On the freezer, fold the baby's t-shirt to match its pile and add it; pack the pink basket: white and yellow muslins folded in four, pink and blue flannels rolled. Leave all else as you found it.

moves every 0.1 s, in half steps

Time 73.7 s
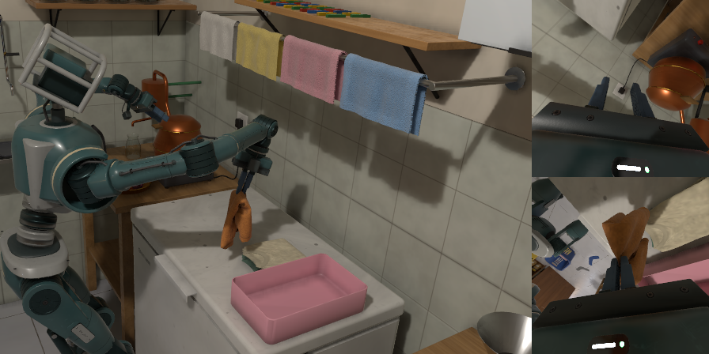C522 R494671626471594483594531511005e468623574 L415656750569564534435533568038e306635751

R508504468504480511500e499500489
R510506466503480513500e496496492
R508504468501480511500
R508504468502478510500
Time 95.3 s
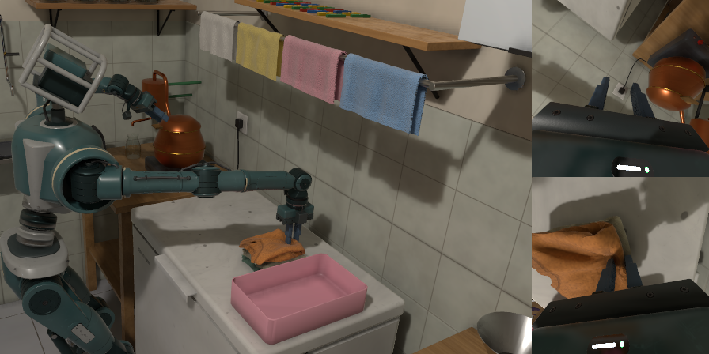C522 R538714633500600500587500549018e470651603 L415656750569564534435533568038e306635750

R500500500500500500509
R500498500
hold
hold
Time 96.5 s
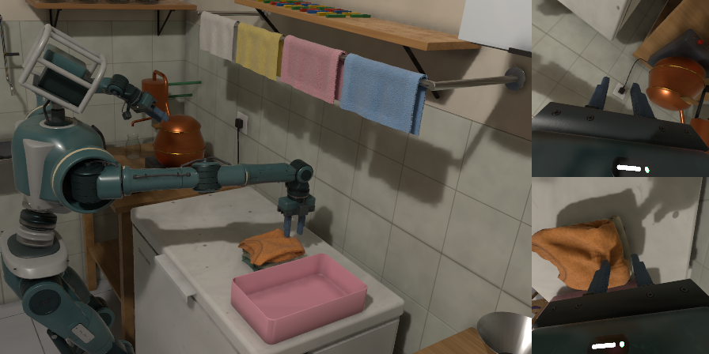C522 R538705633500600500587500549040e470648603 L415656750569564534435533568038e306635750

R492454501501500498500
R479466503e510452438
R471474504503500497500
R466478506
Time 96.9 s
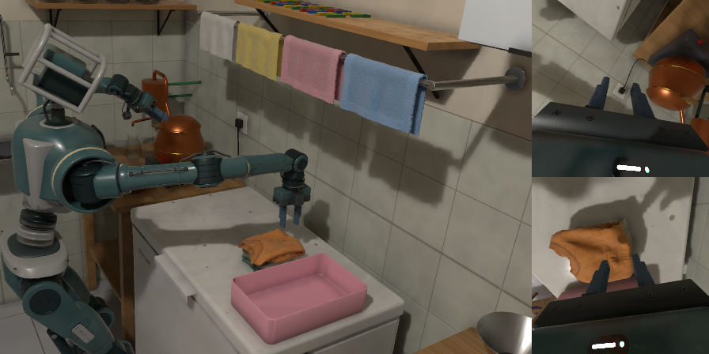C522 R533698634502600501587498549040e471639592 L415656750569564534435533568038e306635751

R460474508503500497500
R447464511502500494500
R435456513504500493500
R426452514505498494500
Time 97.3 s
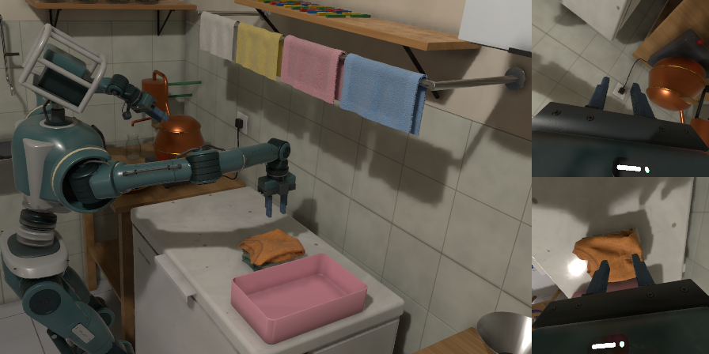C522 R521690637506600504587493549040e470630579 L415656750569564534435533568038e306635751

R435458513504498495500
R464476506
R490494502
hold
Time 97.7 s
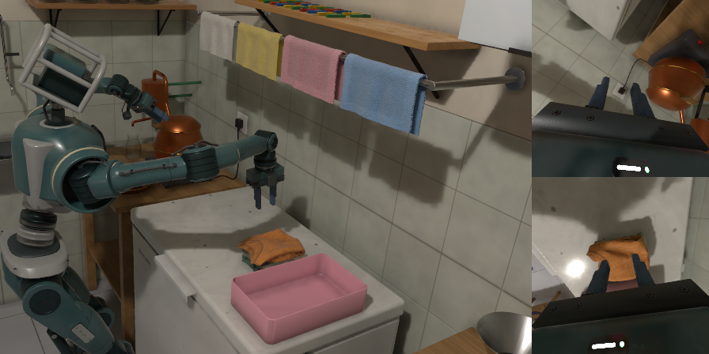C522 R514685638508600505586491550040e469626573 L415656750569564534435533568038e306635751

hold
R479488516504500493500 L500498500494496495500
R458474532508500484500 L501498498485492490503
R450468539510498482500 L500498500480492489500
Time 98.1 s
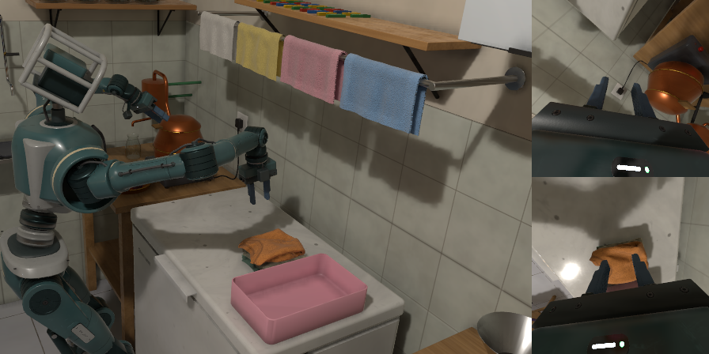C522 R508682643515598509585482549040e468624571 L415655750570564532434541563041e305636750

R451468540511498483503e488472490 L502496501480492486500
R453468539511498483500 L503496500480490486500
R454468537511498483500 L503494500480490489500
R457468537511500483500 L503494500480492489500
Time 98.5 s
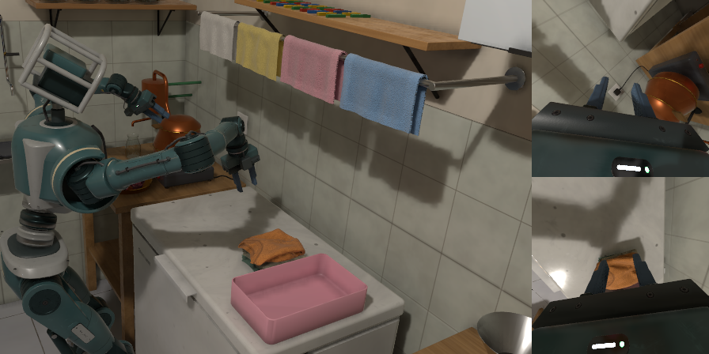C522 R498675651528595517581467548043e465619569 L416654750574561528435556552041e304638750

R458470535508500484500 L503494500480492489500
R458468538510498482500 L503492500480492489500
R461468538511498483500 L504490501482492488500
R464470535511498483500 L504488501480492486500
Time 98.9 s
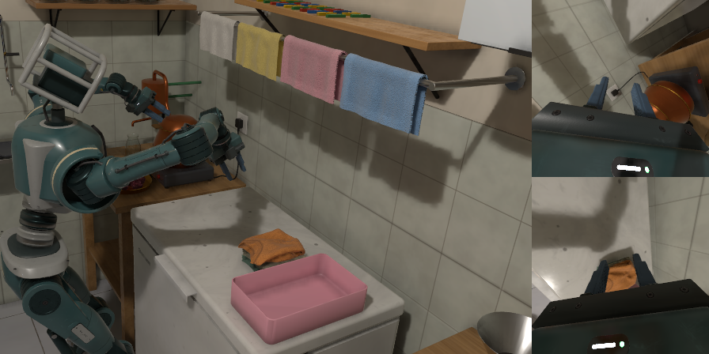C522 R489668659540588525576453546043e463614571 L416652750578558523438568538041e302640750

R465470533510498482503 L503488500479492488503
R466468534510500482500e486470520 L504488501480490489500
R469468537511500483500e487470523 L504488501482490488500
R472468537511498483500 L506488499482492488500
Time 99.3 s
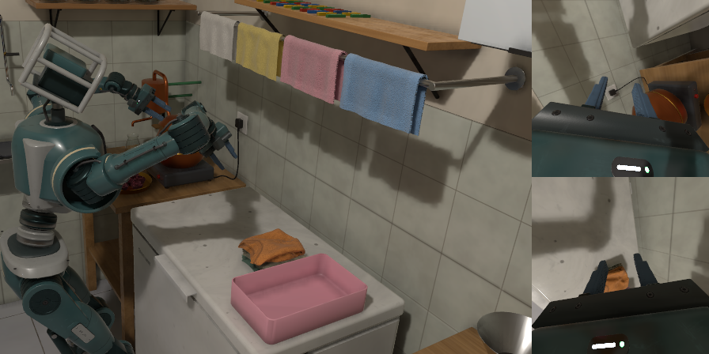C522 R482661667551580532568440542046e461608575 L417650750582554521443579523044e301642749

R476468535511498483500 L506486499480492489500
R478468536511500480500 L504486501480492489500
R478468536512500479500 L504486501480492489500
R476468535512500479500 L504486501480492489500
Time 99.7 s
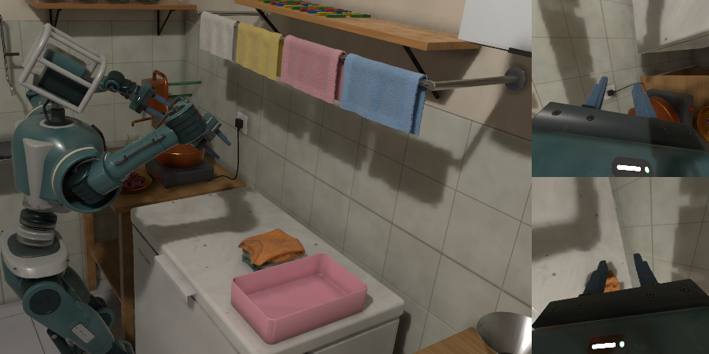C522 R477654675562569538558427536046e458604581 L418647751585550518448585507044e301642749

R479468535514500480500 L506484502480490486500
R479470535514500480500 L506484502480490486500
R478468536512498479500e479478532 L506484499480492489500
R479468535512500479500 L506482499480492489500
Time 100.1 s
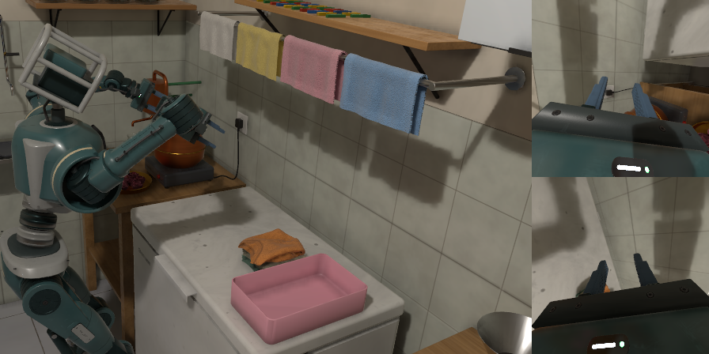C522 R472647683571554544546416529046e454599588 L420643751588544517457590491044e300643749

R479468532514500480503 L504482501482492488500
R479468532514500480500 L506484502486494486500
R482468532512500479500 L506484502491494485500
R483468530512500479500 L507482501501496483500
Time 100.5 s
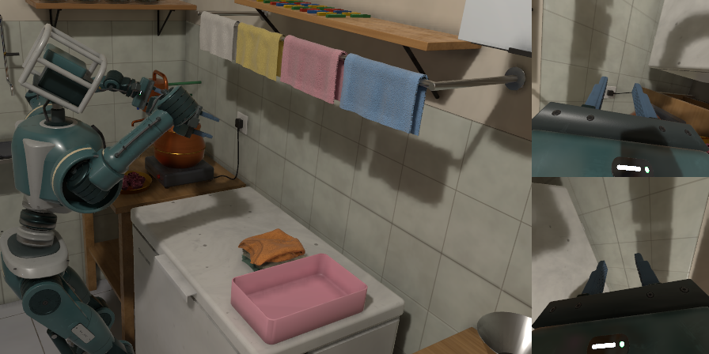C522 R468640690579538549532408520049e450596596 L421639751592536518468593481044e300644749

R483468527514500480500 L507480501508500481503
R484468526514500480500 L507478501512500479500
R485468524512498479500 L506476502514500480500
R487468523512500479500 L509476502514500480500
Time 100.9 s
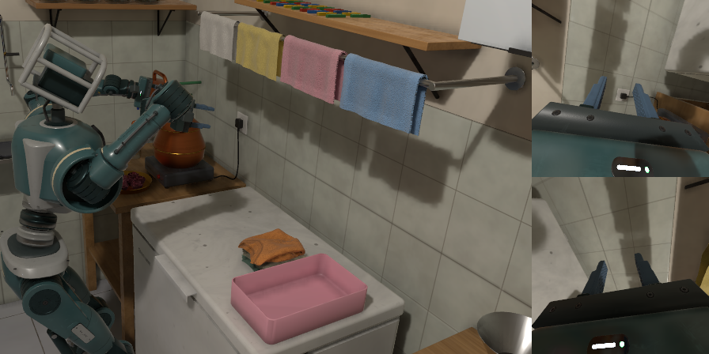C522 R464632695583521552517402511049e446594602 L422634752596520520482598490047e299646748

R488468518514500480500 L509474502512500479500
R489468517512500479500 L509472502512500479500
R490468515512500479500e479490522 L507468504512500479500
R493468515514500480500e481490520 L510468503512500479500
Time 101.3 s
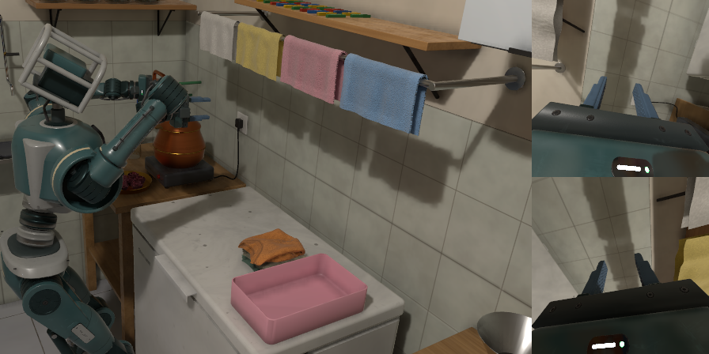C522 R462625699585502553502400501049e442592607 L424628752598502521498600499047e298646748

R494470513512500482500e485496519 L510470503512500482500
R495482509507500488500e490498512 L507482501507500488500
L502494501504500495500
R500500500
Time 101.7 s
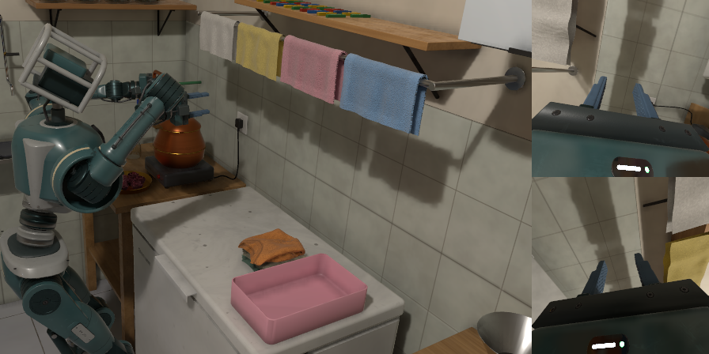C522 R461622700585494553495400496049e440592610 L426624752598494521505600504047e299645749

L499500502500500500500
L500500500
hold
Le500504500
hold
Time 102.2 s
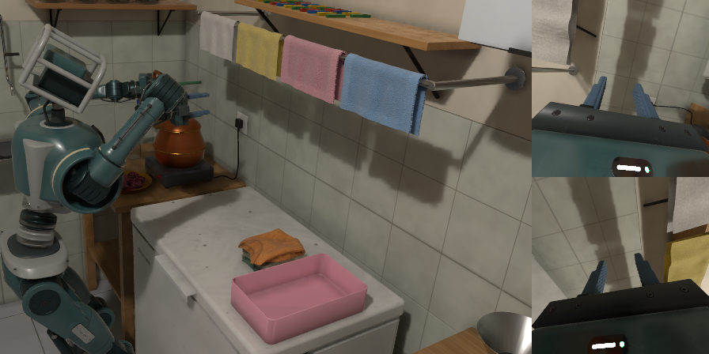C522 R461622700585494553495400497049e440592610 L425624752598494521505600504047e299646749

hold
R500498500 Le497500500
Le497500500
Le497500500
Le497500500
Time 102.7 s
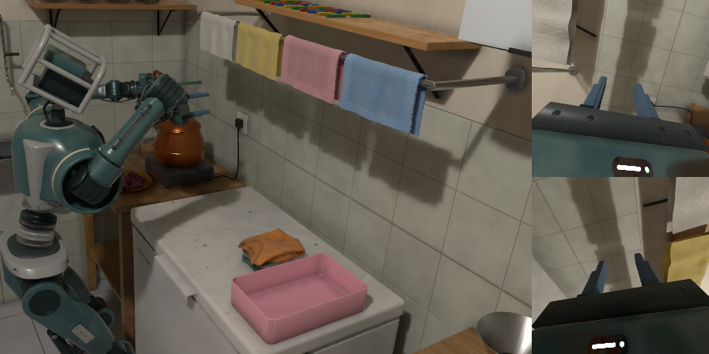C522 R461622700585494553495400497049e440592610 L426624752598494521505600504047e299646749

Le497502500
Le499502502
Le499500502
Le499500502
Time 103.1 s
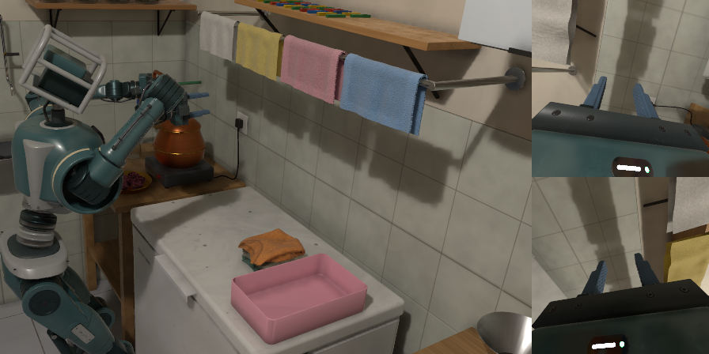C522 R461622700585494553495400497049e440592610 L426625752598494521505600504047e299646749

Le497502500
Le497502500
Le497500500
Le497500500
Le497500500
Le497500500
Le497502500
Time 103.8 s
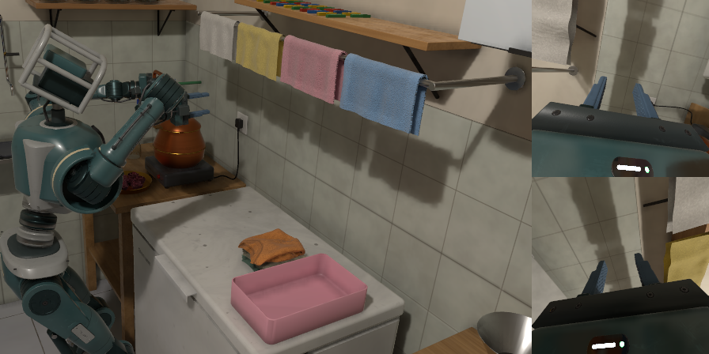C522 R461622700585494553495400497049e440592610 L425624752598494521505600504047e299646749

Le499502502
Le499500502
Le499500502
Le497502500
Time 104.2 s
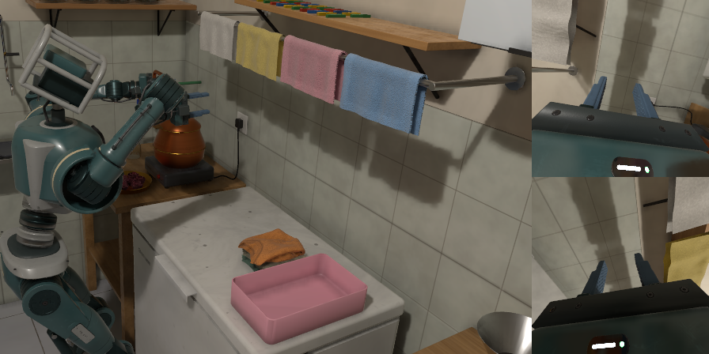C522 R461622700585494553495400497049e440592610 L426624752598494521505600504047e299646749

L499500502e532596511
R500498500501500498500e500496503 L499498502e557644513
R499488504504500493500e497488513 L499478507502500491500e566650511
R497474510510500485500 L493470521504498480500
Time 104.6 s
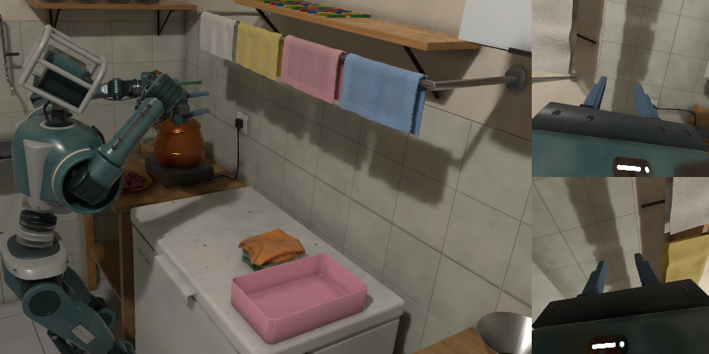C522 R461621701585491552492400495049e439592610 L429622748598495517503600509047e304646751

R496474515511500480500 L483474543503494468500
R499468514512500479500 L474464566502490460503
R498468512514498480500 L467454584504484454500
R500468510515500479500 L464448594504482451500
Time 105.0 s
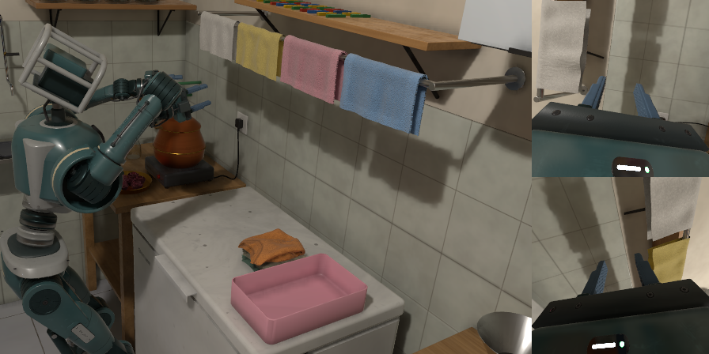C522 R461614704582474551478404486049e437592614 L434617742598485510513598516050e315659754

R500468510513500477500 L466448594507480454500
R501470508512500479500 L481456567509486464500
R499480504507500488500 L500472518508496481500
R501492498504500495500 L504484495
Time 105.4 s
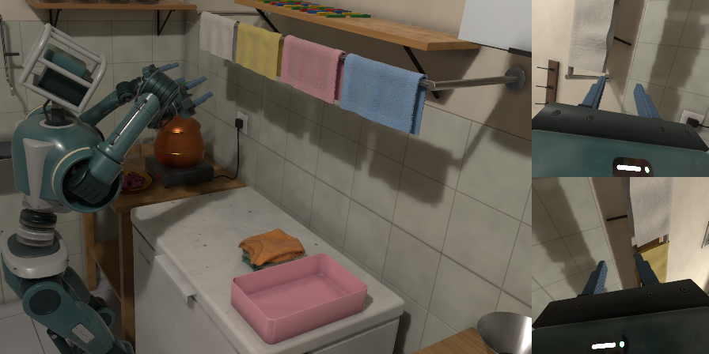C522 R461608706577458548465409478049e435592617 L430608754591461516535591523050e323678751

R500498500
hold
hold
hold
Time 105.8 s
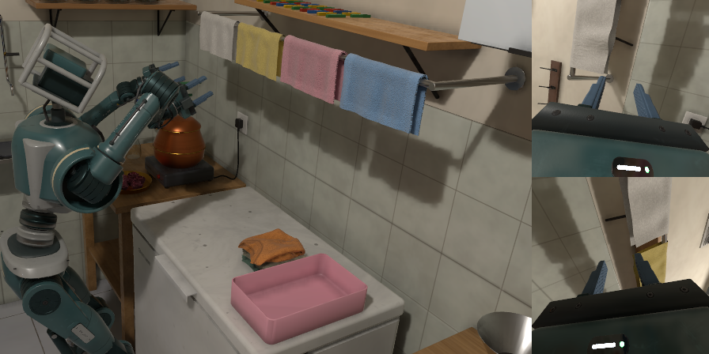C522 R461608706577458548464409478049e435592617 L430608754590460516536591523050e323678751

R507488504504500495500 L509486502504500493497
R515474507506500489497 L517474504507500488496e547520497
R519470508509500486500 L522470505509500486500e556522495
R518470510509500486495e491498508 L521470507509500486500e553518492
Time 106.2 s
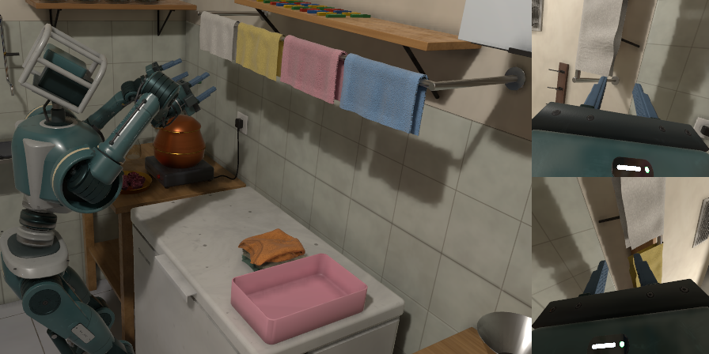C522 R464604707574451546458413474046e435593618 L434603755587453514542587527046e331681750

R516472508509500486500e479494513 L519470505509500486500e546510494
R516470508509500486500e472490516 L519472505509500486496e545506496
R516472508509500486500e470492517 L519472505507500488500e544506494
R516470508509500486496e472496518 L519470505506500487500e544502494
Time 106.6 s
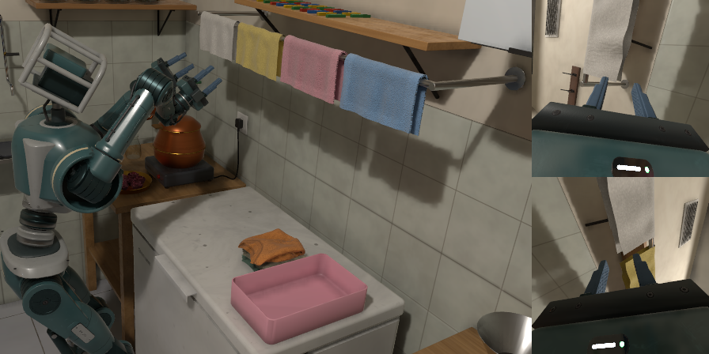C522 R467597709568440542450420468044e430591621 L438597756582444511550580532042e342683749

R516472508507500485500e475498518 L519472505507500485500e537496496
R516472508507500485500e476500519 L519472505509500486496e533492498
R516472508507500488500e478504521 L519470505509500486500
R515474507507500488500e482506519 L517474504507500488500
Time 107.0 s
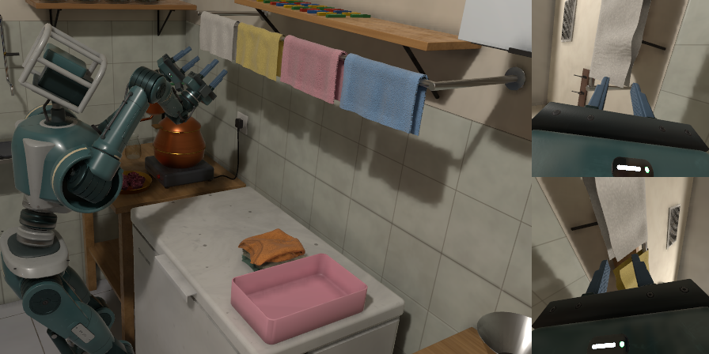C522 R471591711561431538441428464040e424592626 L442590757576435507559572537038e349681749

R509484505e490504512 L510484500504500493500
R503494503501500498500 L503494500
hold
hold
